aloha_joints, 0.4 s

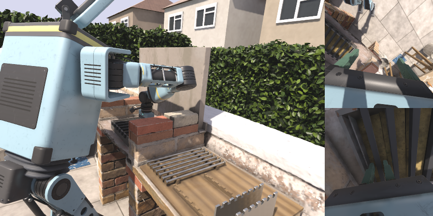R joints 107 38 -116 107 79 -64 107, 435 -182 63, 0 1 -100, 57 82 1, 26. L joints 129 67 -78 124 115 -110 63, 342 308 400, 0 0 -100, 0 100 0, 110. Torso joints 464. Base. Camera -538 -707 506, 89 39 -26, 41 -91 5
[2.255, 1.174, -1.359, 2.170, 2.009, -1.922, 1.093, 1.00, 1.864, 0.663, -2.019, 1.870, 1.387, -1.124, 1.859, 0.23, 0.464, 0.000, 0.000, 0.000]

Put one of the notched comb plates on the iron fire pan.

[2.256, 1.173, -1.359, 2.171, 2.009, -1.922, 1.094, 1.00, 1.939, 0.712, -1.974, 1.937, 1.454, -1.201, 1.846, 0.23, 0.464, 0.000, 0.000, 0.000]
